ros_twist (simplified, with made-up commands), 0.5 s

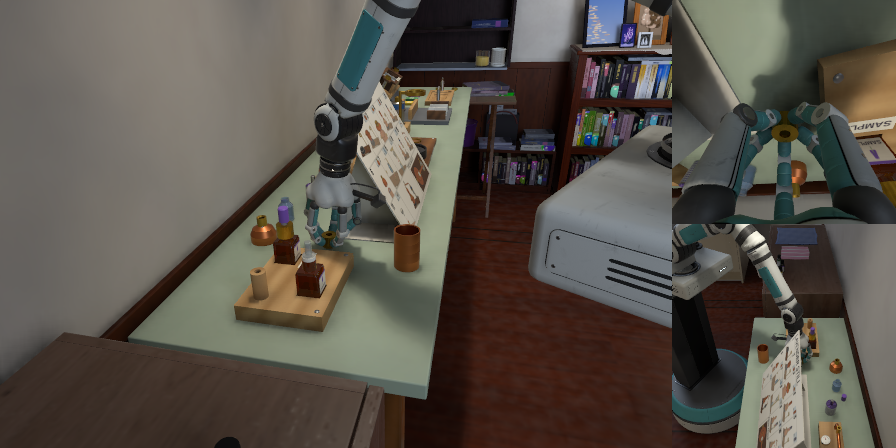R 664 -4 797, 17 0 -99, 63 77 10, 27, tips 0 -20 147, 21 -7 146, 13 18 147, -12 18 147, -19 -7 147. Base. Camera 12 602 1258, 65 -62 -44, -71 -70 -5

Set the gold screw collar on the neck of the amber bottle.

twist: {linear: {x: -0.094, y: 0.070, z: 0.096}, angular: {x: -0.10, y: 0.09, z: 0.77}}
gripper: {position: 0.012}
thumb: {thumb_x: 0.000, thumb_y: 0.000, thumb_z: 0.000}
index: {index_x: 0.000, index_y: 0.000, index_z: 0.000}
middle: {middle_x: 0.000, middle_y: 0.000, middle_z: 0.000}
ring: {ring_x: 0.000, ring_y: 0.000, ring_z: 0.000}
little: {little_x: 0.000, little_y: 0.000, little_z: 0.000}
cmd_vel: {linear: {x: 0.000, y: 0.000}, angular: {z: 0.000}}
